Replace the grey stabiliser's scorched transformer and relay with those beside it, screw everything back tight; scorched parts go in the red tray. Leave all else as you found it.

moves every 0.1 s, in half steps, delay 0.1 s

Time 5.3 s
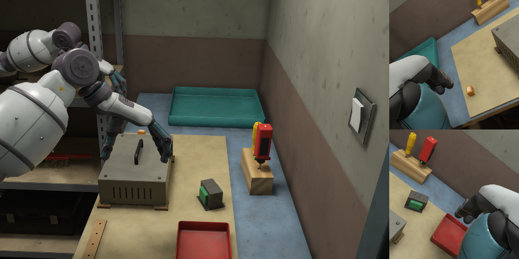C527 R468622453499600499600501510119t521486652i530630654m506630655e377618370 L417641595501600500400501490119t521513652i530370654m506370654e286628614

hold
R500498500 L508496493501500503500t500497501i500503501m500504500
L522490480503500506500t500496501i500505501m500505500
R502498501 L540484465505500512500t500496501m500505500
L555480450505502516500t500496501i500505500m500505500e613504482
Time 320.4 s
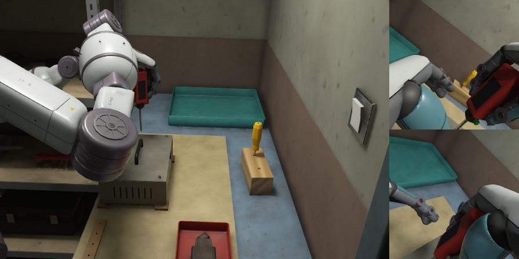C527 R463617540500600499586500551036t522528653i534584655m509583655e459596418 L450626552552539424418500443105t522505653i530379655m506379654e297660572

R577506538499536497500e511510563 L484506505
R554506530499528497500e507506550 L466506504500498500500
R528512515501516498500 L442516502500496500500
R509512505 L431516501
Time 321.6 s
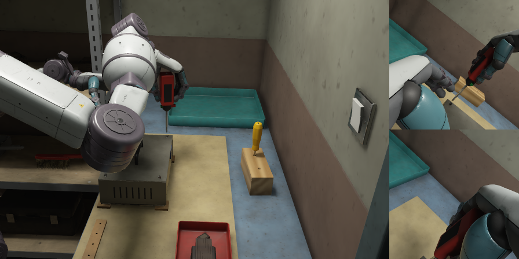C527 R481621547500600499597500525036t521528653i534584655m510584655e460598429 L437630553554539426419500441105t522505653i530379655m506379654e282659570

hold
hold
hold
hold
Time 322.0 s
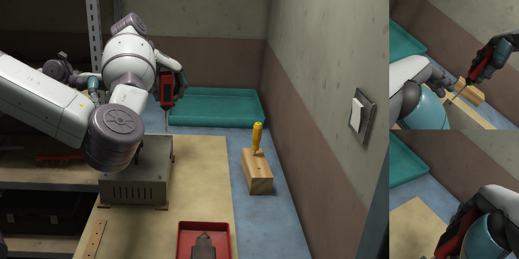C527 R481621547500600499597500526036t521528653i534584655m510584655e460598430 L437630553554539426419500441105t522505653i530379655m506379654e282659570

R500500496498502499500 L464516503500498500500
R501504494496504498500 L431532505
R497504496 L415542506500496500500
R498502499 L417544505
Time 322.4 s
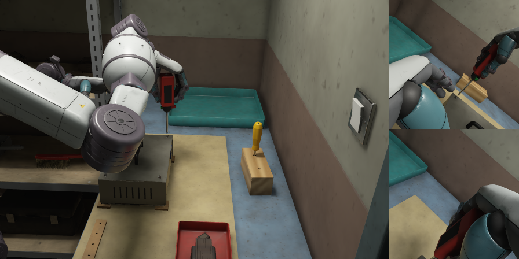C527 R481622546501600498597500524036t521528653i534584655m510584655e460598430 L427635554555539426420500440105t522505653i530379655m506379654e272658569

R500504500 L423552503498498499500
R501508498t504535489 L430558503498498499500
R500508500 L436558504500496500500
R500508500 L441554504
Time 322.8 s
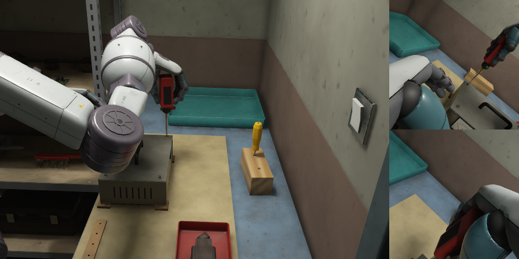C527 R481623546501600498597499524036t521528653i534584655m510584655e460599430 L413645555557539428421500438105t522505653i530379655m506379654e249652567

R500508500 L453542502
R500510500 L469530503
R500512500 L487516502
R500514500 L499506502
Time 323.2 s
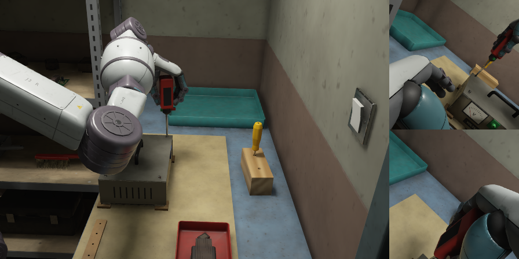C527 R481624546502600498597499524036t522528653i534584655m510584655e459600429 L402654555558539429422500437105t522505653i530379655m506379654e236645568

hold
R500514500
hold
R500516500 L502498501500498500500
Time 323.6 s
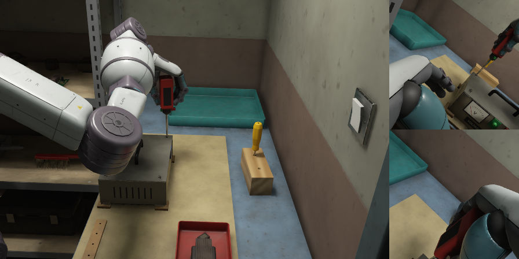C527 R481624546502600498597499524036t522528653i534584655m510584655e459600429 L402655555558539428422500437105t522505653i530379655m506379654e236644569

hold
L503500499500500500500
hold
R502516501
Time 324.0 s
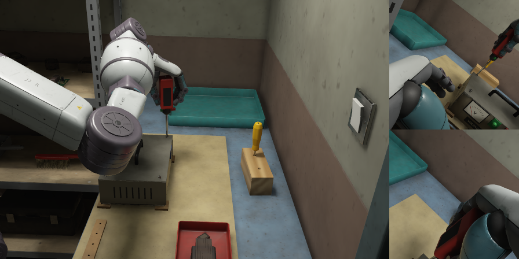C527 R481624546502600498597499524036t522528653i534584654m510584655e459600429 L401655555558539429423500437105t522505653i530379655m506379654e236644567

hold
R501516498 L502498501
hold
R501516498
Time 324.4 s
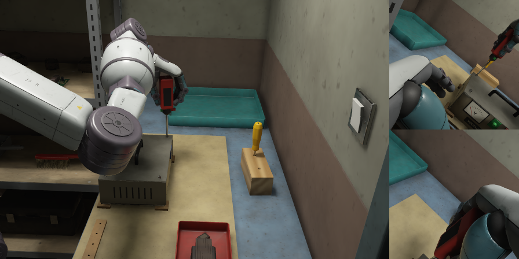C527 R481625546502600498597499524036t522528653i534584655m510584655e459600429 L402655555558539429422500437105t522505653i530379655m506379654e236644568

R500516500
hold
R500516500
hold
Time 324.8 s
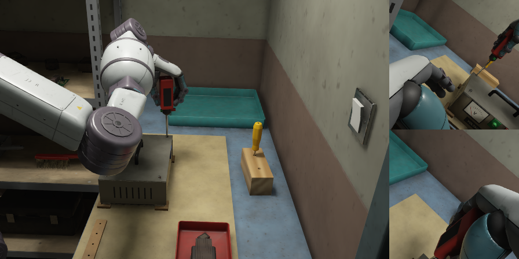C527 R481625546502600498597499524036t522528653i534584655m510584655e459600429 L402655555558539429422500437105t522505653i530379655m506379654e236644568

hold
R501518498
hold
hold
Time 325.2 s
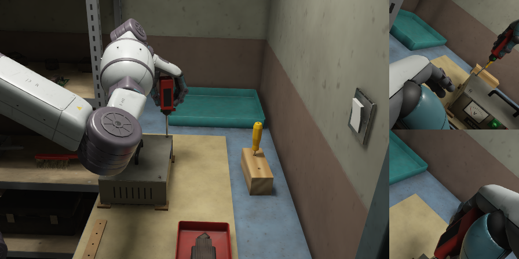C527 R481625546502600498597499524036t521528653i534584655m510584655e459600429 L402655555558539429422500437105t522505653i530379655m506379654e236644568

Rt505535489
R500518500
hold
hold
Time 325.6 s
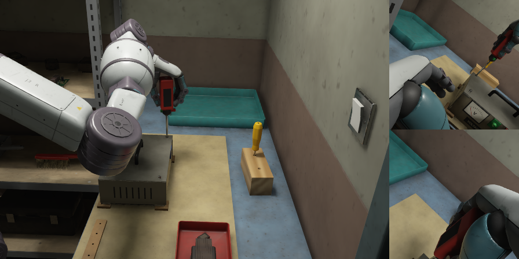C527 R481625546502600498597499524036t522528653i534584655m510584655e459600429 L402655555558539429422500437105t522505653i530379655m506379654e236644568

Rt503535489m498482493
hold
R501516498
Rt509535490i498485496
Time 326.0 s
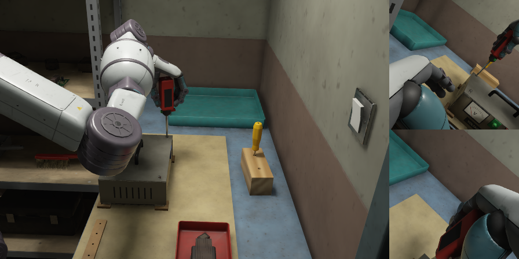C527 R481626547502600499597499525035t516528653i534582654m510585655e459600429 L402655555558539429422500437105t522505653i530379655m506379654e236644568

hold
Rt515535490i497487496m498478492
hold
hold
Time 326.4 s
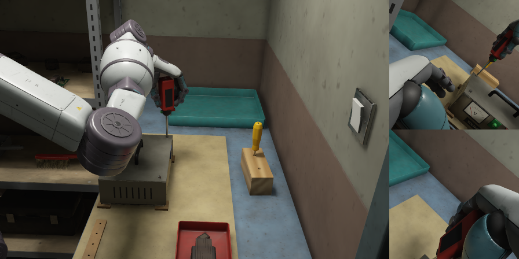C527 R481626547502600499597498526035t514528652i534581654m510586655e459600429 L402655555558539429422500437105t522505653i530379655m506379654e236644568

Rt516535490
hold
Rt517535490
hold
Rt518536489i498486496
hold
Rt519536489
hold
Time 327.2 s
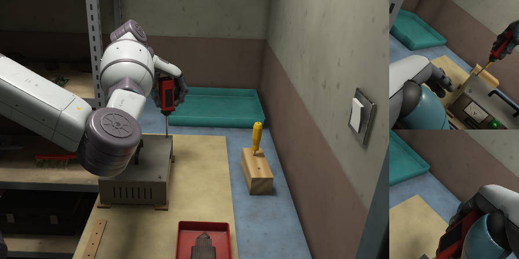C527 R481626547502600499597498526035t515528652i534581654m510586655e459600428 L402655555558539429422500437105t522505653i530379655m506379654e236644568

hold
Rt520536489
R501516498 L504502502
L506502501
Rt521536488i497485495 L504502500
hold
